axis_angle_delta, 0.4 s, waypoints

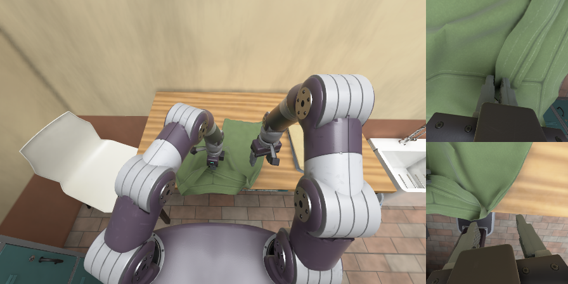R 413 -188 965, -1 0 -100, 26 -97 0, 62. L 464 2 828, -1 1 -100, -99 14 1, 13. Base. Camera 17 0 1610, 60 1 -80, 1 -100 0

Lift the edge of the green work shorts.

right position: -0.1 0.0 0.0
left position: 0.0 0.0 0.1; rotation: -0.51 -0.86 0.00 0.2; gripper: 0.0
